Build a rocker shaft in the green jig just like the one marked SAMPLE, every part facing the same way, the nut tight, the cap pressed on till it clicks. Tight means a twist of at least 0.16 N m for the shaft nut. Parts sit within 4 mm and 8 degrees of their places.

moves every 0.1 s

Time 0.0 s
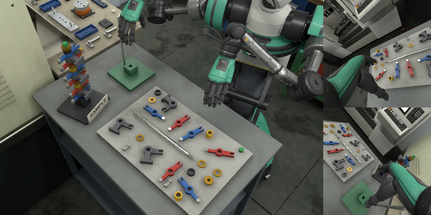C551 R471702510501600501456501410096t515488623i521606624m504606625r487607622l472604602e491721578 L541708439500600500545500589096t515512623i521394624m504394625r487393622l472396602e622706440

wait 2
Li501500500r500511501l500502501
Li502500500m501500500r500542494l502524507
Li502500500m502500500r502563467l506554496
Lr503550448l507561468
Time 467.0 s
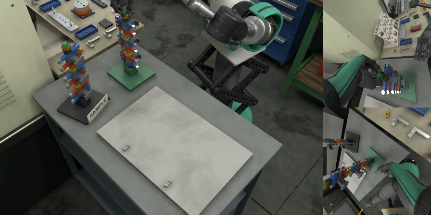C551 R464709565552516416459591492096t515488623i521606624m504606625r487607622l472604602e501713666 L459681521500600500598500481014t516470625i525440625m507441625r490457556l478458551e549661470

Lt500505500i500494500m500493500r500501501l500501501
Lt499509499i499489500m500488500r500502504l500500503
Lt499508499i499490500m500489500l500501504
Lr500501507l501502506
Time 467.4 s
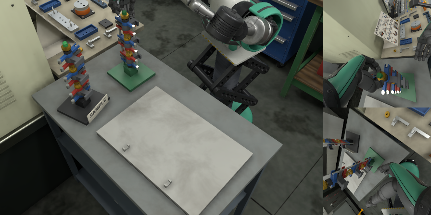C551 R464709565552516416459591492096t515488623i521606624m504606625r487607622l472604602e501713666 L459681521500600500598500481034t515478624i524429625m507429625r490459560l478459554e549661469

Lm499498500
Lr500500504l500500502
Lr500500502l500500502
Lr500500502
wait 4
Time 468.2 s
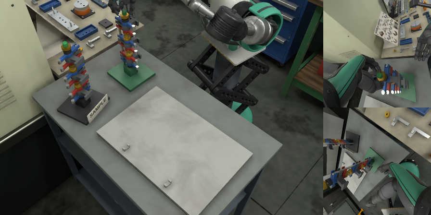C551 R464709565552516416459591492096t515488623i521606624m504606625r487607622l472604602e501713666 L459681521500600500598500481036t515479624i524428625m506428626r490459566l478460559e549661469

L500490500
L501481500
L503475498
L506475494
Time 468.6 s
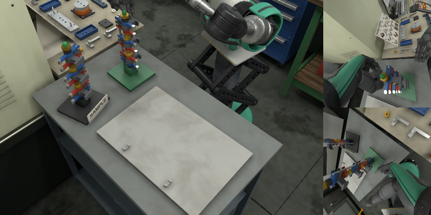C551 R464709565552516416459591492096t515488623i521606624m504606625r487607622l472604602e501713666 L460676521500600500598500481036t515479624i524428625m506428626r490459566l478460559e549659471

L513480485e512493493
L521487477e520496482
L527491472e524500476
L527493472e523503477
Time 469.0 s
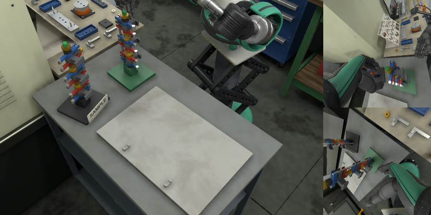C551 R464709565552516416459591492096t515488623i521606624m504606625r487607622l472604602e501712666 L467668513499600500598501481036t515479624i524428625m506428626r490459566l478460559e555657466

L523494476
L517495483
L509497491
L503499497
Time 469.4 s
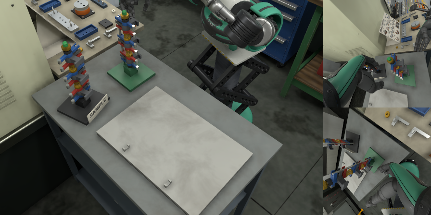C551 R464709565552516416459591492096t515488623i521606624m504606625r487607622l472604602e501713666 L475666505499600500598501481036t515479624i524428625m506428626r490459566l478460559e562658460

hold
L500500500
hold
hold
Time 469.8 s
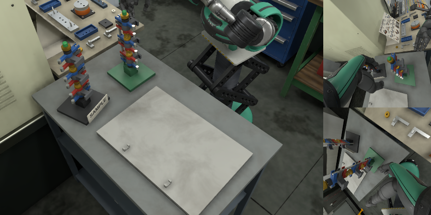C551 R464709565552516416459591492096t515488623i521606624m504606625r487607622l472604602e501713666 L475666505500600500598500481036t515479624i524428625m506428626r490459566l478460559e562658460

hold
hold
hold
hold
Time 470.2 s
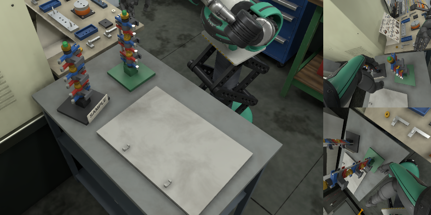C551 R464709565552516416459591492096t515488623i521606624m504606625r487607622l472604602e501712666 L475666505500600500598500481036t515479624i524428625m506428626r490459566l478460559e562658460

done
